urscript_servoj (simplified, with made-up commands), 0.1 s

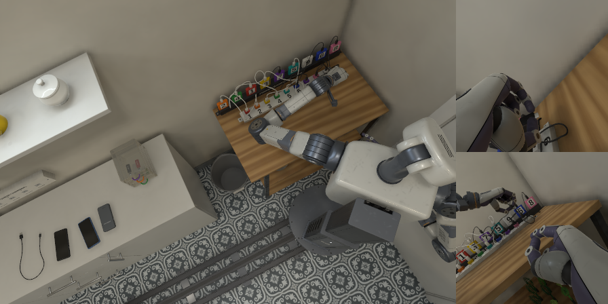R joints -19 32 -41 116 -44 10 128, 295 37 857, -3 98 -20, 98 7 17, 0, tips 33 78 94, 29 110 122, 6 40 64, -10 37 59, -22 37 54. L joints 13 51 -20 118 39 -47 -4, 560 254 938, 45 6 -89, -73 60 -33, 2, tips 15 -34 107, 19 -57 109, 6 -45 62, -10 -43 55, -22 -42 50. Torso joints 722. Base. Camera -323 255 2256, 23 25 -94, 42 -90 -13
right: servoj([-0.3306, 0.5503, -0.7112, 2.0172, -0.7677, 0.1705, 2.2296])
right: rq_move(255)
right: set_thumb([0.033, 0.078, 0.094])
right: set_index([0.029, 0.110, 0.122])
right: set_middle([0.006, 0.040, 0.064])
right: set_ring([-0.010, 0.037, 0.059])
right: set_little([-0.022, 0.037, 0.054])
left: servoj([0.2265, 0.8822, -0.3427, 2.0617, 0.6755, -0.8230, -0.0689])
left: rq_move(250)
left: set_thumb([0.015, -0.034, 0.107])
left: set_index([0.019, -0.057, 0.109])
left: set_middle([0.006, -0.045, 0.062])
left: set_ring([-0.010, -0.043, 0.055])
left: set_little([-0.022, -0.042, 0.050])
set_torso([0.722])
set_base([0.000, 0.000, 0.0000])

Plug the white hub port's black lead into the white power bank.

right: servoj([-0.3314, 0.5503, -0.7100, 2.0170, -0.7672, 0.1719, 2.2294])
right: set_ring([-0.010, 0.038, 0.058])
left: servoj([0.2663, 0.7071, -0.3637, 2.0593, 0.5685, -1.0384, 0.1605])
left: rq_move(255)
left: set_thumb([0.019, -0.044, 0.102])
left: set_index([0.020, -0.048, 0.104])
left: set_middle([0.006, -0.044, 0.063])
left: set_ring([-0.011, -0.043, 0.056])
left: set_little([-0.021, -0.041, 0.051])
set_base([0.000, 0.000, -0.0003])
